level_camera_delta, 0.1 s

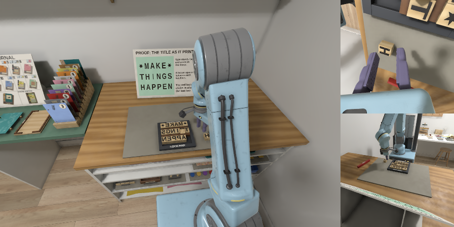R 144 545 438, 3 97 -26, -49 24 84, 32. Camera 620, 0 72 69, 100 0 0

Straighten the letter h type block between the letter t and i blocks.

R473500505483465511500
